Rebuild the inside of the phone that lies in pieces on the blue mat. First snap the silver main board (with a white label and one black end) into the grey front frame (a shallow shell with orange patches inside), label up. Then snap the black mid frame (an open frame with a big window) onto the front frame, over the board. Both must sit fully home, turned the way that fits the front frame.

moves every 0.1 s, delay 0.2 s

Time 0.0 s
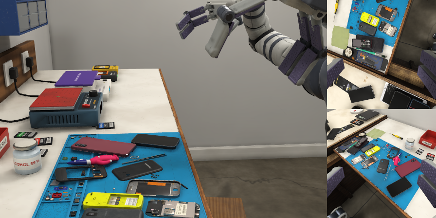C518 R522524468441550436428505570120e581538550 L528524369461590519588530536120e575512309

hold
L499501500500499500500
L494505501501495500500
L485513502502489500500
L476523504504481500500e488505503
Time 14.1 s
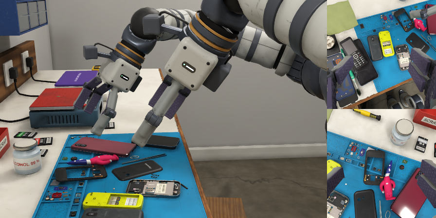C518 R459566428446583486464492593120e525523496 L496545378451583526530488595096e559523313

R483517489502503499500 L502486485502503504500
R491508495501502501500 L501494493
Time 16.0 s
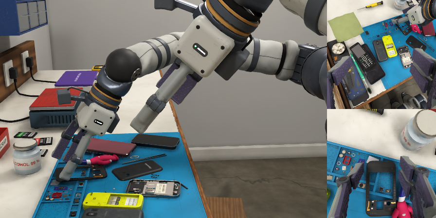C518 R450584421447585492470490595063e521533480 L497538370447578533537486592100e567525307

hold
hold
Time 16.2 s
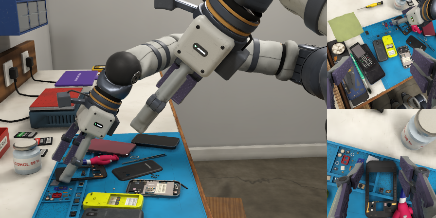C518 R450586421447585492470490595063e521534480 L497538370447578533537486592100e567525307

R500500500500500500478
hold
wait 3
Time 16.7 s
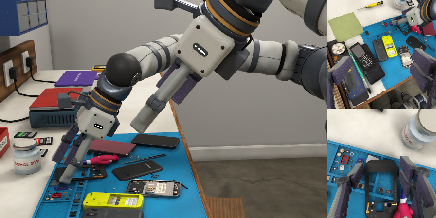C518 R450586421447585492470490595063e521534480 L497538370447578533537486592100e567525307

hold
hold
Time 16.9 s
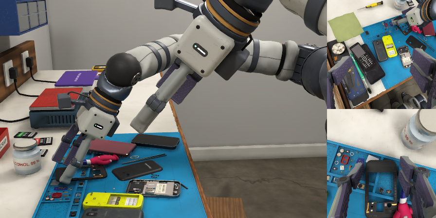C518 R450586421447585492470490595058e521534480 L497538370447578533537486592100e567525307

hold
R500499498
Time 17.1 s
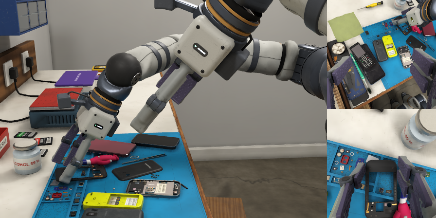C518 R450586421447585492470490595057e521534480 L497538370447578533537486592100e567525307

R499497496499500501500
R499490495
R500484494500499501500
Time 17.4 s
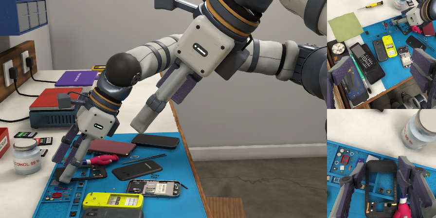C518 R450586421447585492470490595057e521534480 L497538370447578533537486592100e567525307

R503481494500493500500
R508483494500486500500
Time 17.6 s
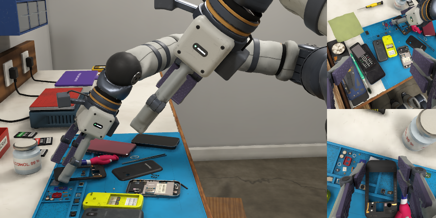C518 R450584420446584492470490595057e521534479 L497538370447578533537486592100e567525307

R515489495500476499500
R521495494501468499500
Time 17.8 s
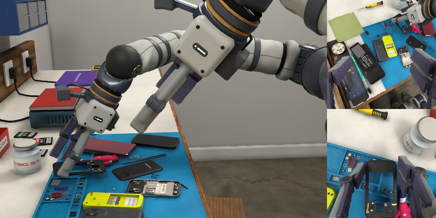C518 R450581418447584490467490594057e521532479 L497538370447578533537486592100e567525307

R525499495501463499500
R526500495501461498500
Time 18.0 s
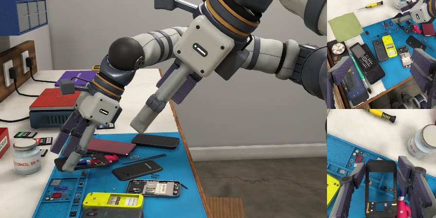C518 R453578417449584483453490588057e521531483 L497538370447578533537486592100e567525307

R527501495501460498500
R527501495501460498500
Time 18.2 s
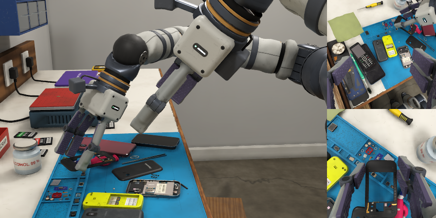C518 R458577416454584472433489574057e522532489 L497538370447578533537486592100e567525307

R527501495501460499500
R527501494501460499500
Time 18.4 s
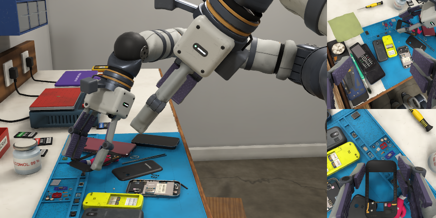C518 R463577415465585461416489553057e522534493 L497538370447578533537486592100e567525307

R527502495502460499500
R527502495502460499500
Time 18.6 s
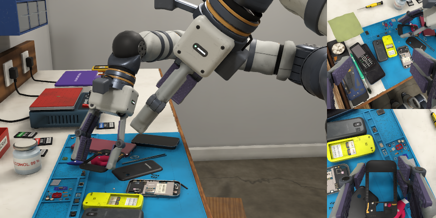C518 R468577414477585454404489527057e522536494 L497538370447578533537486592100e567525307

R527501495502460500500
R527501496502460500500
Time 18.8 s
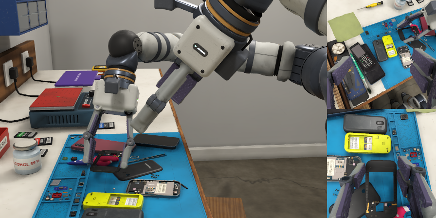C518 R474578413490586450401489501057e522538493 L497538370447578533537486592100e567525307

R528501496502460500500
R528501496502461500500
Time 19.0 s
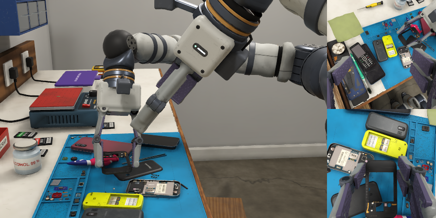C518 R479578412503587450404489474057e521539491 L497538370447578533537486592100e567525307

R528501496502460500500
R527502496502460500500
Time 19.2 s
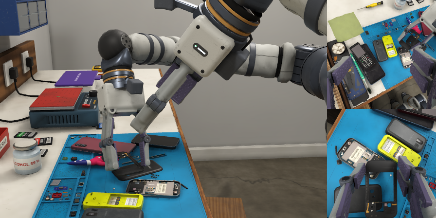C518 R484578411516587454415489449057e520539486 L497538370447578533537486592100e567525307

R526501496501461501500
R525502497501462501500
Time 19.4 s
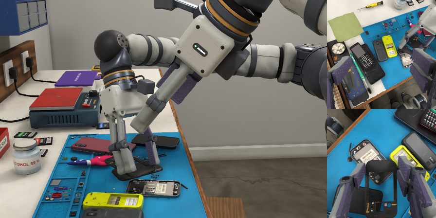C518 R490578411528588461432489428057e520539481 L497538370447578533537486592100e567525307

R522504498501467501500
R517508498502474501500
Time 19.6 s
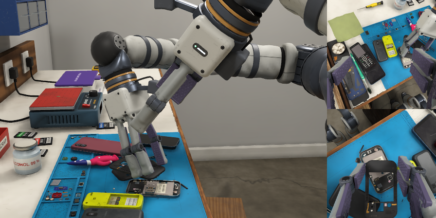C518 R495578410537588470454489412057e520539475 L497538370447578533537486592100e567525307

R511509499501484501500
R506508499501492500500e501501494
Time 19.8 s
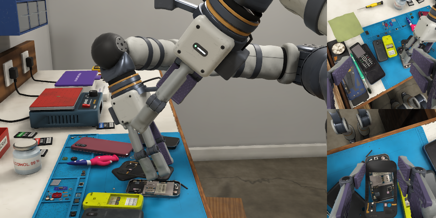C518 R499579409542588480476489403057e520539470 L497538370447578533537486592100e567525307

R502505500e501498500
R500502500
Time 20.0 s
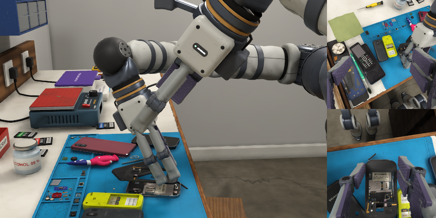C518 R502580409544589486489490401057e521539467 L497538370447578533537486592100e567525307

hold
hold
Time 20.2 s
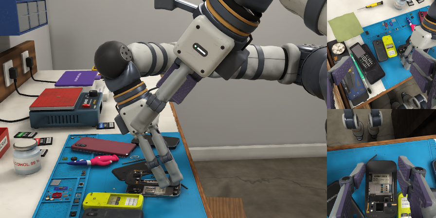C518 R503582409544589488492491401057e521539466 L497538370447578533537486592100e567525307

hold
R500502500
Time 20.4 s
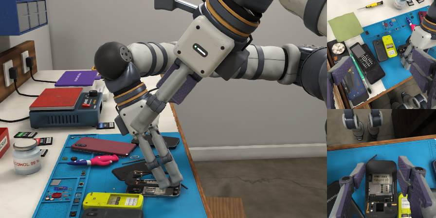C518 R503582409544589488492491401057e521539467 L497538370447578533537486592100e567525307

R500504500
R500507500
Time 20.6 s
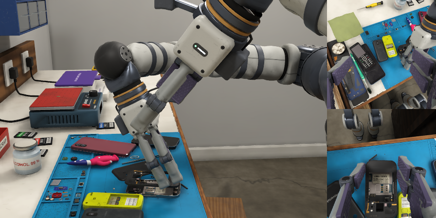C518 R502582409544589488492491401057e521539467 L497538370447578533537486592100e567525307

R500508500
R501508500
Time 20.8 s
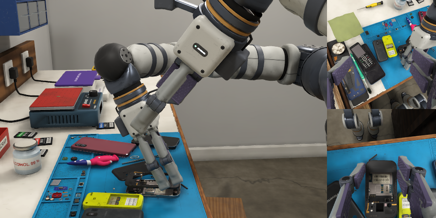C518 R502583409544589488492491401057e521539467 L497538370447578533537486592100e567525307

R501507500
R500506500
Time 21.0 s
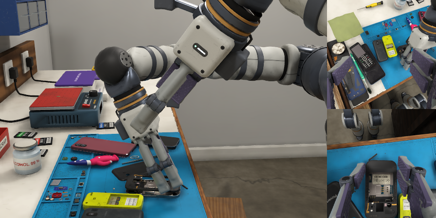C518 R502584409544589488492491401057e521540467 L497538370447578533537486592100e567525307

R499505500
R499506500
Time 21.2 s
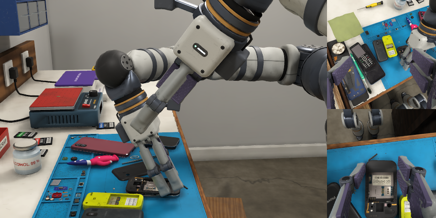C518 R503586409544589488492491401057e521541467 L497538370447578533537486592100e567525307

R499507500 L499500500
R500507500499500500500
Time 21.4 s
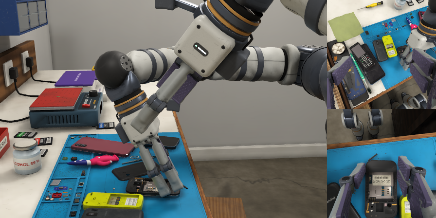C518 R503586409545589488491491401057e521541467 L497538370447578533537486592100e567525307

R500506500
hold
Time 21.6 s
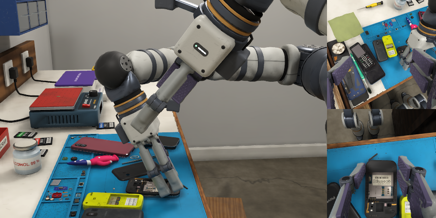C518 R503586409545589488492491401057e521541467 L497538370447578533537486592100e567525307

R500506500500500500500
hold
